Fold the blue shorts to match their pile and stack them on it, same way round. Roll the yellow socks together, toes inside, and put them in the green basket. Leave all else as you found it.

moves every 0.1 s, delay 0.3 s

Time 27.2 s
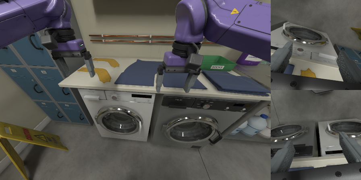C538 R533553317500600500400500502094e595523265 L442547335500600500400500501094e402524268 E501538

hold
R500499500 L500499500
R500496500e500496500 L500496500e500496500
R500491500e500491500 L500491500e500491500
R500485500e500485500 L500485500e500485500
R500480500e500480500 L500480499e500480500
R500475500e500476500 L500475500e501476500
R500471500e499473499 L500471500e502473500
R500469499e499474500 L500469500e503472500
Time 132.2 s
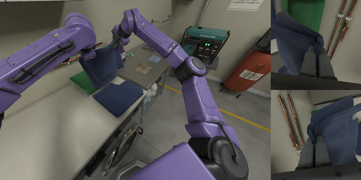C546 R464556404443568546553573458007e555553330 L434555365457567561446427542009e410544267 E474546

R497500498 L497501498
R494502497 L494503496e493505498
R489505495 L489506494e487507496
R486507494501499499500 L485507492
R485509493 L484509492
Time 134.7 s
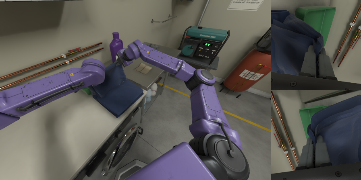C546 R468582393438562549549579462007e575569330 L437582354453560564452421539009e399553264 E474546

R512515494501500501500 L511515492
R512515493501500501500 L512516492
R511515493501500501500 L511515493501499501500
R510512494501500501500 L510512494
R508510496e509508496 L507509495
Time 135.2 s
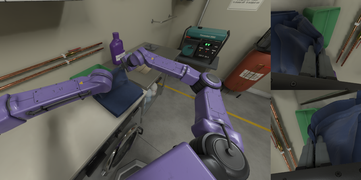C546 R473588391437560550548580463007e581571328 L441588351452559565453420538009e400554265 E474546

L504505497
R502502499
hold
hold
hold
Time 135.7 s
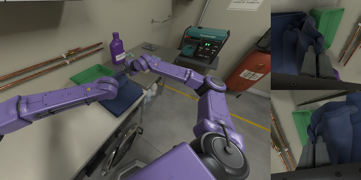C546 R477593388437559550547581464007e586575325 L445593348451558565454419536009e402554267 E474546

R503500498 L503500498
R506501496501500501500 L506501496500500501500
R510503493 L511502492
R514504491 L514503490e507498504
R516504490501500501500 L516504489e507499504
R517504489 L516504489500500501500
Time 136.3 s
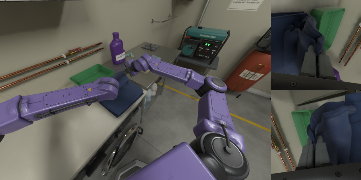C546 R478593387436559550546581464007e589575324 L447593347451557565454419536009e404554267 E474546

R516505489 L516505489501500501500
R516505489501500501500 L516504490
R516506490 L516506490501500501500
R516507490501500501500 L515507490
R515508491 L515509490e512499506
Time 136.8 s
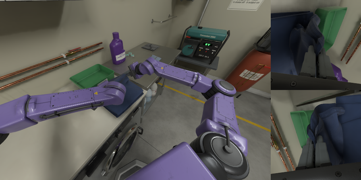C546 R485595383436557551545582465007e596576319 L454595343450556566455418536009e407552269 E474546

R515509491501500502500 L515509490501500501500e511500506
R515508491 L515508490
R515509491 L515508490501500502500
R515509491501500501500 L515509490
R514510491 L514510491
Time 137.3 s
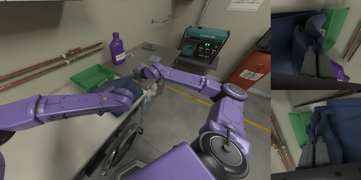C546 R492599378435555552544583466007e603576313 L460599338449555567456417535009e413551271 E474546

R513511492501500501500 L512512492
R512513492 L512513492501500501500e511503505
R511515493 L511515493
R512515493501500501500 L512515493
R512515494 L511514493
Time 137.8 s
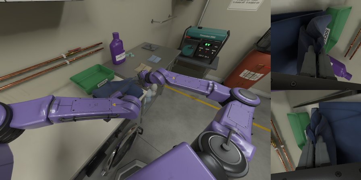C546 R498604374434554552542584467007e609577307 L466603335449553567458416534009e419550273 E474546

R512515493 L511515493
R511515494 L510515493
R509516494 L509516494e511507505
R508517495 L508517494e510508505
R507517495 L507518495e509509505
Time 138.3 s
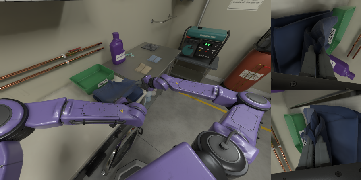C546 R502610372433553553542585467007e612577302 L471609332448552568458415534009e423551275 E474546

R506515496 L506515496e509507504
R505511497 L505511496e507505503
L503506498
hold
R501500500
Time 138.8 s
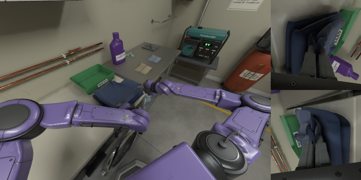C546 R506618369433553553542585467007e615577298 L475617329448552568458415534009e428555277 E474546

L500500499
hold
R500500500
hold
R499502501 L498502501501500501500
R498505502 L497505503
R497505502 L497506503
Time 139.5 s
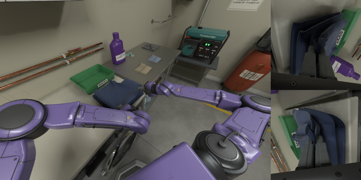C546 R506619369433553553542585467007e615577298 L475619329448552568458416534009e429555277 E474546

hold
hold
hold
hold
R500500501500500501523 L499500500500500500521
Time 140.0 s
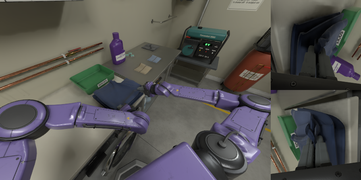C546 R506620369433553553542585467007e614577299 L474620330448551568459415533009e429556278 E474546

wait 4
L500501500
hold
hold
R502500498 L502501498
R505500496500500499500 L505502497
R508500493 L509502493500499499500
R511499491 L513502491
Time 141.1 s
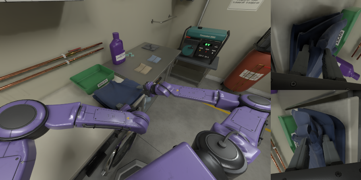C546 R506620370433552553541585467030e614577299 L474620330448551568459415533030e428556278 E474546

R512498490 L515501489e511499501
R513497490 L514499489499500499500e510499501
R512496490 L513497488e509497500
R511495491 L512496489
R509495492 L510495491
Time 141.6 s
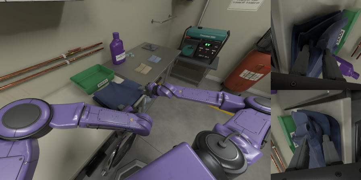C546 R510620366434553553542585467030e617576294 L478620327447551568459415532030e433555278 E474546

R507496494 L508496493
R505498497
hold
hold
hold
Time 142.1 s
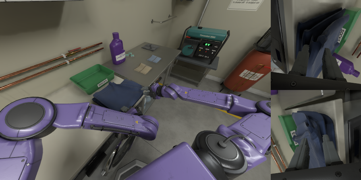C546 R514618363434553553542585467030e620574288 L483618323448552568458415533030e437552278 E474546

R500495501499500498500 L496493497498500498500
R500490501498500497500 L491485494496500495500
R500482502497500496500 L483474489494500491500e462489490
R499478502496500495500 L477469485492500489500e451489486
R498475504496500495500 L472466484491500488500e446492482
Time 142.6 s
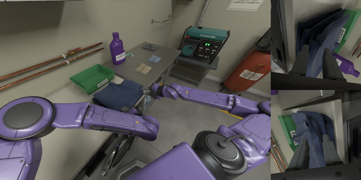C546 R514616363434555552543584466030e619574288 L482616322449554567456417534030e434551277 E474546

R497477505495500495500 L469469485491500489500e445493478
R495481508496500495500 L463477488492500491500e445502476
R491485510497500496500 L456486490494500493500e444509473
R488487512498500496500 L451492491494500494500e444515470
R487489512497500497500 L449494491495499494500e446517466
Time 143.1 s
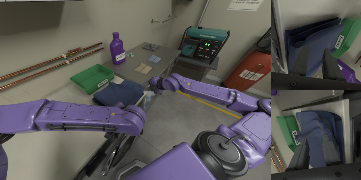C546 R514607365439563548549578461030e618574292 L470603315460570559444430544030e411548269 E474546

R488489512497500497500 L450493491495499493500e450519462
R488489512498500497500 L451493491495499494500e455520460
R488488512498500497500 L451493491495500494500e459520456
R488488512498500496500 L451493492494500494500e464519455
R488488512497500497500 L450493492495500494500e468520453
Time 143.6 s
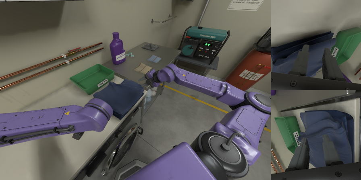C546 R509602370442568545553574458030e612575302 L448599311468579553437441550030e387556254 E474546

R488489511498500497500 L450493491495500494500e474518453
R488489512498500497500 L450493491495499494500e478517454
R489489511498500497500 L452493491495499494500
R490490510498500497500 L460494493495500495500
R492493507 L469496495497500496500
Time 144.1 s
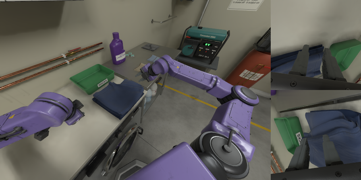C546 R504597375445572543556570456030e606575310 L428596308475585547432450554030e375563237 E474546

R496496504499500499500e493502507 L483498497498500498500
R499498502
L499499500
hold
R500500500
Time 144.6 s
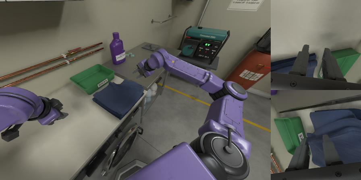C546 R500593378447575541559567454030e600574316 L414595306481589542429458556030e370567222 E474546

hold
B500500495
B500500487
B500500476
R502500500 B500500467
R502500500500501500500 B500500458
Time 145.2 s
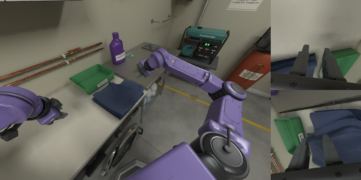C546 R500593378447575541559567454030e600574317 L413594306481589542429458556030e370567222 E474546

L501500500 B500500450
R501500500 B500500442
L501500501 B500500434
B500500428
R501500500 B500500423
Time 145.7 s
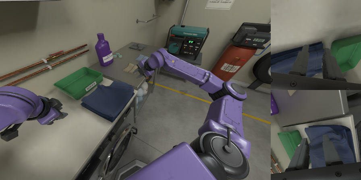C546 R501593378448575541558567453030e600574316 L414594306481589542429458556030e370567222 E474546

R501500500 B500500419
B500500415
B500500413
R501500500 L501500500 B500500413
B500500413
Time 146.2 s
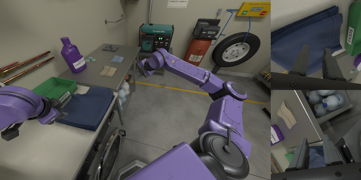C546 R501593378448575541558567453030e600574316 L414594306481589542429458556030e370567223 E474546

B500500414
B500500416
B500500419
B500500424
B500500430
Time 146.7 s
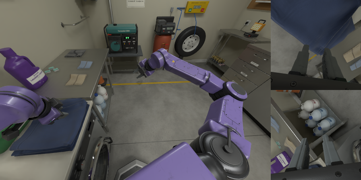C546 R501593378448575541558567453030e600574316 L414594306481589542429458556030e370567223 E474546

B500500437
R499499500 L499499499 B500500444
B500500452
R498499500 B500500460
R498500499 L499500499 B500500469
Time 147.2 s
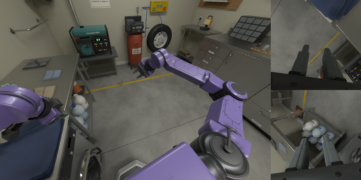C546 R501593378448575541558567453030e600574316 L414594306480589542429458556030e370567223 E474546

B500500479
B500500490
R498500500 L499500499 B498500497
B492500500
B483500501
